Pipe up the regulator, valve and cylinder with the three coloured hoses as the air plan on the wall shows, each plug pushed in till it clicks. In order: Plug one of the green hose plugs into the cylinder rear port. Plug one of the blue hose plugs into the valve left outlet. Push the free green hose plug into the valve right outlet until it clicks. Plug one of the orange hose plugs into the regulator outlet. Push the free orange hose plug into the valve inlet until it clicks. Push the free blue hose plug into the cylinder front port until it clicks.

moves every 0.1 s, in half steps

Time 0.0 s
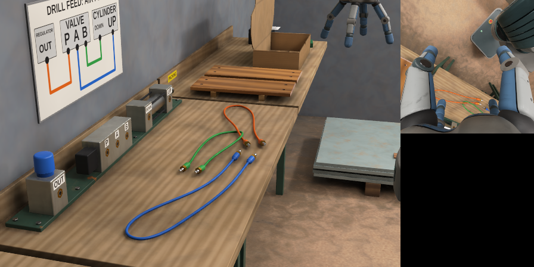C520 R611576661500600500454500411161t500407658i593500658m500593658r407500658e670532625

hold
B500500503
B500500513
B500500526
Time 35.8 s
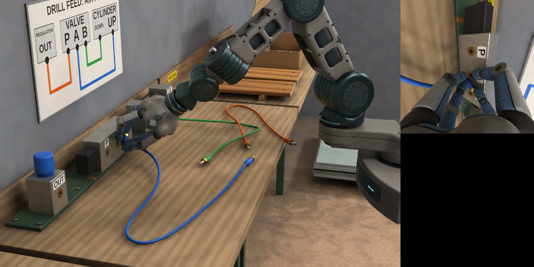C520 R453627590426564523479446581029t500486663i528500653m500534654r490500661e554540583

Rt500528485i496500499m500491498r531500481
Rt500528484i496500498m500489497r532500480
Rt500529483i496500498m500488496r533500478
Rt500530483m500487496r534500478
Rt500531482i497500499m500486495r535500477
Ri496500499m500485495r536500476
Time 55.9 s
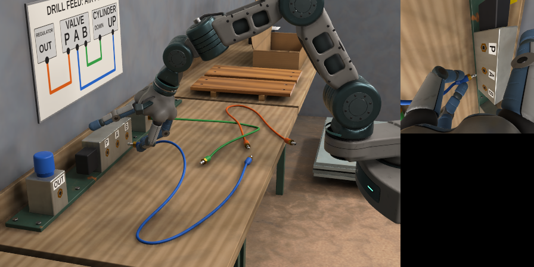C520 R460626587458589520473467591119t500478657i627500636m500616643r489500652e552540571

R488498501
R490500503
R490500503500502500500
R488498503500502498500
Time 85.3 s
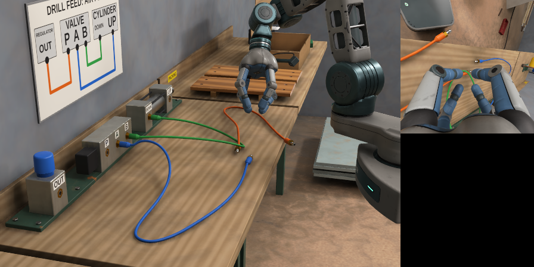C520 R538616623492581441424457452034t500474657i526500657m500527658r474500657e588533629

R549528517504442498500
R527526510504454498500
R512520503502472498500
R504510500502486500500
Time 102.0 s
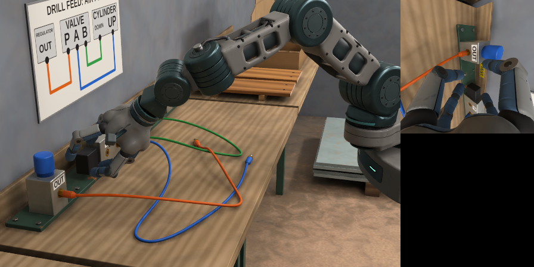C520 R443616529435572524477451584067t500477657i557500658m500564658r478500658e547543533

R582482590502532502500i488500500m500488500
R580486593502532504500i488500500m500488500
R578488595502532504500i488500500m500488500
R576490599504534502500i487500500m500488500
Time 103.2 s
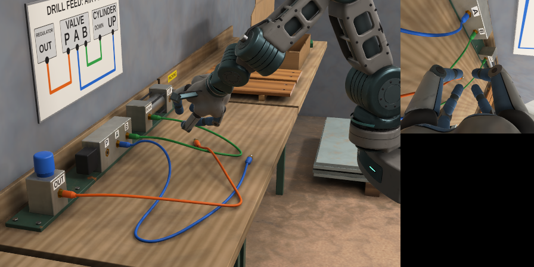C520 R494612594462564566540447575034t500474657i527500658m500527658r474500658e568524547

R567514601504532502500
R566518595504532500500
R555524580504532500500
R540526561504530500500
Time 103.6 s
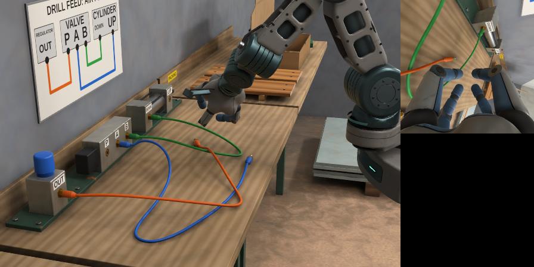C520 R507616613478562575557445562034t500474657i527500658m500526658r474500658e565525553

R522526536504522500500
R511522517504514500500
R504512506
R500504500500502500500
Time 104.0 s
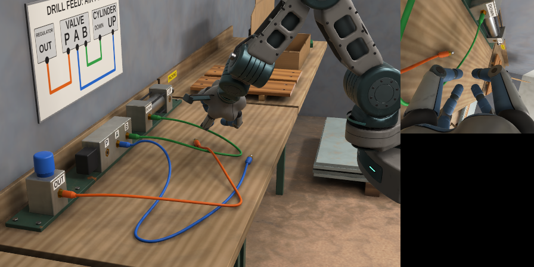C520 R509620617485561578562445555034t500474657i527500658m500526658r474500658e559528554

R500500500
hold
R498500500
R490502501
R478506501498498500500
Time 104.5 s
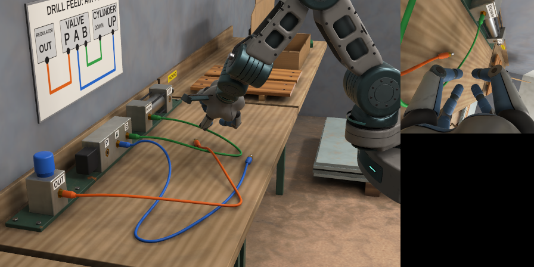C520 R508620617485561578562445555034t500474657i527500658m500526658r474500658e558529554

R460516501496498498500
R446526502494496498500
R448542503494496498500
R462552501494496498500
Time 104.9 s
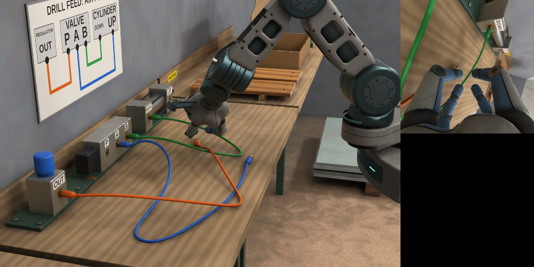C520 R498627617485564575560446559034t500474657i527500658m500526658r474500658e550533556

R480544501
R492530499496498500500
R500522500
R502520500
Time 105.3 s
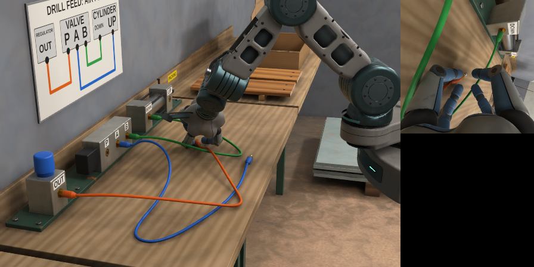C520 R496634617484566574559447560034t500474657i527500658m500526658r474500658e545537557

R500516500
R500510500
hold
Rr499500500
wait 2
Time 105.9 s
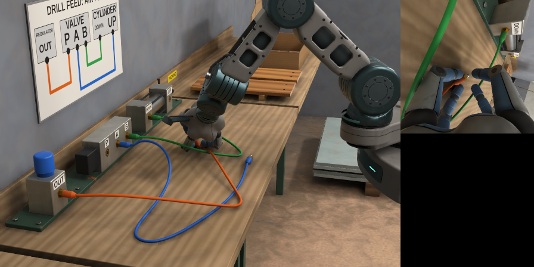C520 R496636617484566573559447561033t500474657i527500658m500526658r475500657e544538557

R498502500t500511501i488500500m500488500r511500501
R496504500
Rt500506498i489500496m500489496r509500497
R500502500t500518490i475500486m500475486r527500485
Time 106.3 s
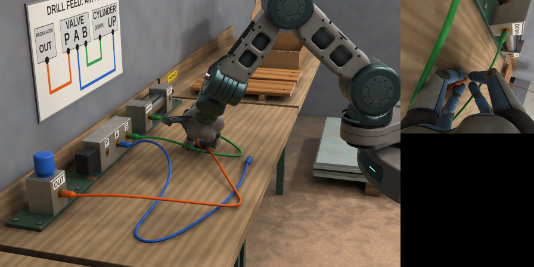C520 R496636617484566574559447561016t500480659i516500657m500516657r480500659e544539557

R500504500t500528483i464500475m500464475r540500472
Rt500531481i466500474m500466474r544500468
Rt500531479i464500469m500464469r546500462
R500504502t500531479i463500468m500463468r544500463
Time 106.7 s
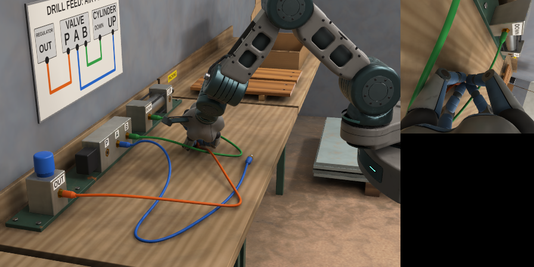C520 R496636617484566574559447561004t500485656i509500653m500508653r485500656e544539557

Rt500530480i464500470m500465470r543500465
R500506500t500529481i465500471m500466471r542500466
Rt500528481i466500472m500467472r541500467
Rt500527482i467500473m500468473r540500469
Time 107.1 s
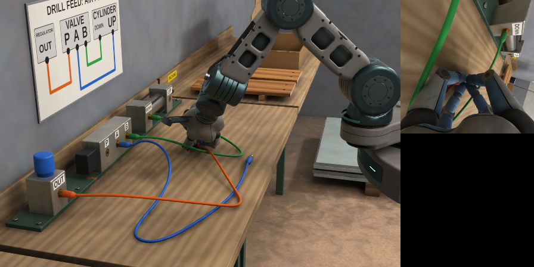C520 R495636617484566574559447561004t500485656i509500654m500508654r485500656e544539557

R500508500t500527483i468500474m500469474r539500470
Rt500526483i468500475m500469475r539500471
R500510500i469500475r538500471
hold
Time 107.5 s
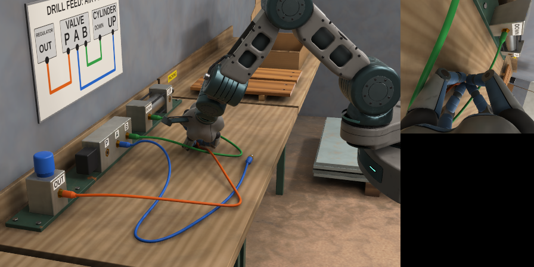C520 R495636617484566574559447560004t500485656i509500654m500508654r485500656e543539557

hold
Rt500525486i509500501m500509501r538500472
Ri510500501
Ri520500508m500520508
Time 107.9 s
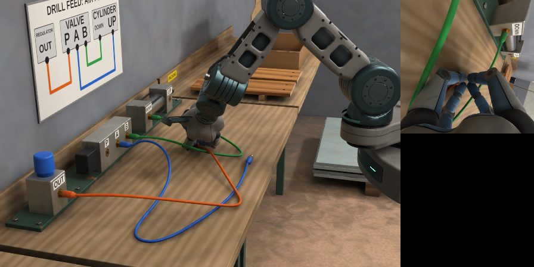C520 R495636617484566574559447561011t500485657i516500655m500515655r485500657e543539557

Ri520500507m500520507r538500471
Ri521500506m500521506
Ri522500504m500522504
Ri522500503m500522503
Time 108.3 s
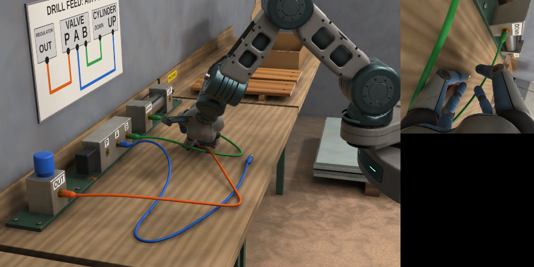C520 R495636617484566574559447561037t500485657i542500663m500541663r485500657e544539557

Ri522500501m500522501
Ri522500499m500522500
Ri522500498m500522499
Ri522500497m500522498
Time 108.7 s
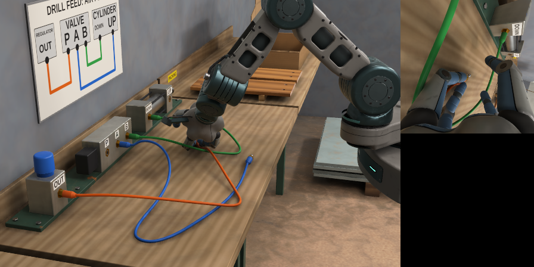C520 R495636617484566574559447561057t500485657i566500663m500561664r485500657e544539557

Ri522500495m500522496
R500510500500500500500
hold
R500508500
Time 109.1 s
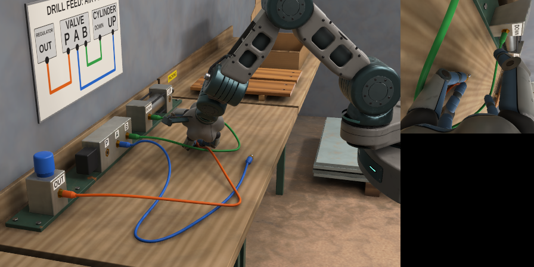C520 R495636617483566573559447561073t500485657i587500658m500577661r485500657e544539557

R500496500
R498478496500500500500
R495448490502494500500
R489424477500484500500
